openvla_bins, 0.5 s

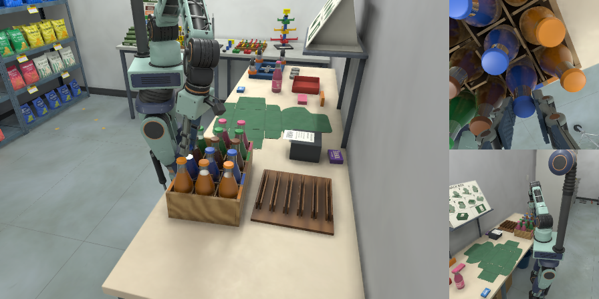R -106 -9 919, -19 79 58, -41 47 -78, 26. Base. Camera 655, 0 -86 -52

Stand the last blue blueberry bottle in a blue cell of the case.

128 132 130 128 128 128 84 128 128 128
